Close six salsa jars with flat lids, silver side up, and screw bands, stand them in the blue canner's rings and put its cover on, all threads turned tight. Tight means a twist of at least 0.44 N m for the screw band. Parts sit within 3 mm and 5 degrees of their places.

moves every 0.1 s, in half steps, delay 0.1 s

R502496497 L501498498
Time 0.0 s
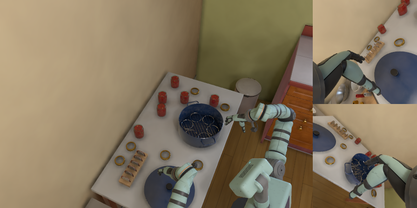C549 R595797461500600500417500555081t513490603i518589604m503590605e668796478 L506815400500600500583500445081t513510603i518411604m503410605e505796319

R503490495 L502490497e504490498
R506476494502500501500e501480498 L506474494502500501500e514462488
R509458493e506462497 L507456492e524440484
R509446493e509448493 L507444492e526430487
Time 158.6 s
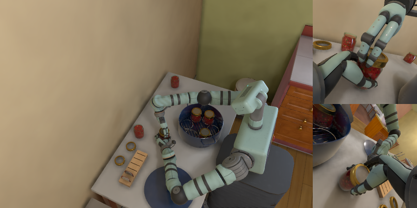C549 R501854497499600500523500403065t513500605i518578605m504578605e565810530 L501868497536541584592500460059t513496605i518425605m504423605e519828383

R506498501500566500500t499500500i499500500m500501500
R505498503498592499500t501509501i499495501m500499500e549520603
R505498503497604501500t502520499i499489500m500496499
R504498500497606501500t503523499i499484500m500492499
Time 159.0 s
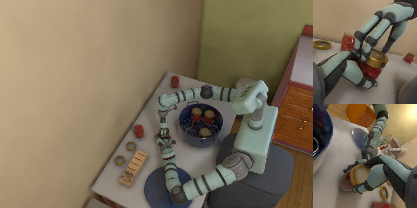C549 R501854497500600501479501402061t512503605i518576606m504577606e572814545 L501868498536542583592500460059t513496605i518425605m504423605e519828383

R504498498497606501500 Lt502474497i498517499m501509499
R504498498499608502500t502523498i499482499m500489499
R504498498500608500500
R503498499497606501500t503523497m500490499
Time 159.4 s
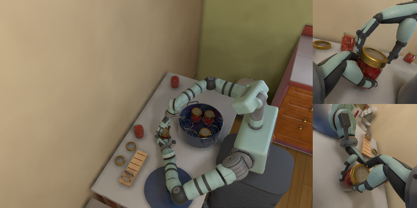C549 R501854497500600500410500456058t512505605i518576606m503576605e577805556 L501868498536541583592500460059t514496605i517425605m504423605e519828383

R500498500499606502500
R500498500500608500500
R501496498500608500500
R501496498502608501500
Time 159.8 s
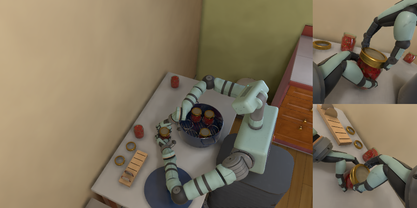C549 R501854497500600499406501534058t513505605i518576606m503576605e570798545 L501868498536542583592500460059t514496605i517425605m504423605e519828383

R502498501503606499500
R502496501503600499500 L502496501
R503496499502562501500
R503496499502522501500
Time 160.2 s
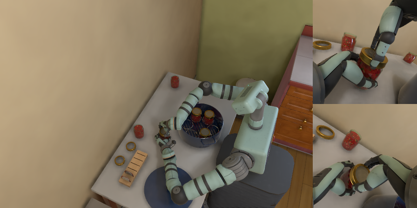C549 R501854497500600499453500588058t514505605i518575606m503575605e564794528 L501868497536541584592500460059t514496605i517425605m504423605e519828383

hold
hold
R504496500500498500500t500518499i499487500m500493500
R504496500500496500500t500506500i500496500m500498500
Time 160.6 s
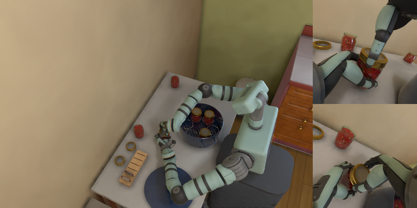C549 R501854497500600500457500590058t514505605i518575606m503575605e564794527 L501868498536542583592500460059t513496605i517425605m504423605e519828383

R503496499500494500500t500499500i500501500m500501500
R504496500500490500500t500499500i500501500m500501500
R503496502500478500500t500498500i500501500m500502500
R503496502500464500500t499498500i500502500m500502500
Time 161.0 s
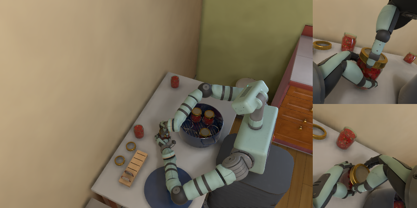C549 R501854497500600500450500587062t514503605i518578605m503577605e565794530 L501868497536542584592500461059t513496605i517425605m504423605e519828383

R504498500499436502500t499494500i500505500m500505500
R504498500499408502500t499493500i500507500m500506500
R505496503500398500500i500504500
R505496503500396500500 Lt501474496i500516499
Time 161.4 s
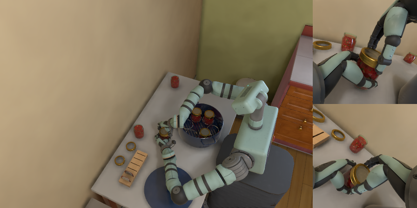C549 R501854497500600500413500549075t513496605i518585605m503583605e570800545 L501868498536541584592500460059t513496605i517425605m504423605e519828383

R503498502499394502500i500499500
R503498502499394502500
R503496502500394500500
R501496503498394499500
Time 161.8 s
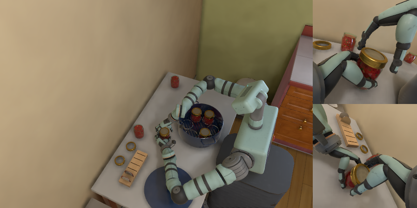C549 R502854497500600501402500481077t513495605i518584605m503584605e576805555 L501868498536542584592500460059t513496604i518425605m504423605e519828383

R501496503497394501500
R501496503497396501500
R502498501499394502500
R503498499499396502500
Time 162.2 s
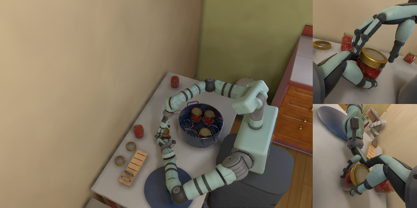C549 R501854498500600500453500412077t513495605i518584605m503584605e574813550 L501868498536542584592500460059t513496604i518425605m504423605e519828383

R503496499499412502500
R503496499502430501500
R503496499502440501500
R504496500502454501500
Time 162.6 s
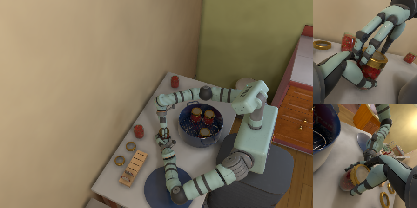C549 R501854498500600499508499400077t513495605i518584605m503584605e567812536 L501868498536542584592500460059t513496604i518425605m504423605e519828383

hold
hold
R508496502503500499500
hold
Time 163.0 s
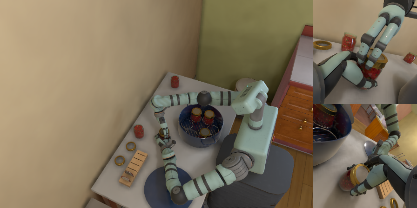C549 R501854497500600499529499404077t513495605i518584605m503584605e564808524 L501868497536541584592500460059t513496604i518425605m504423605e519828383

hold
hold
hold
R507496500499504502500t500502500i499497500m500497500 Lt502469496i499520499m499511499
